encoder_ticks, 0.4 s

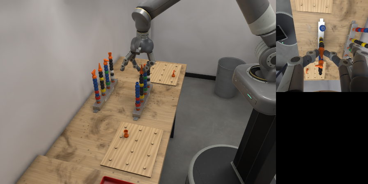R joints 18 29 -7 98 -12 60 -19, 584 -228 246, 4 -2 -100, 92 -40 4, 10, tips 0 -20 175, 30 95 176, 0 14 177, -30 97 176. Torso joints 804. Base. Camera 708 776 840, -8 -80 -60, -99 12 -2
2256,2373,1972,3161,1912,2731,1827,10,0,-20,175,30,95,176,0,14,177,-30,97,176,804,0,0,2048

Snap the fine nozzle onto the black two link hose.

2257,2385,1973,3161,1918,2715,1831,0,0,-14,173,30,95,177,0,6,174,-30,97,176,804,0,0,2048
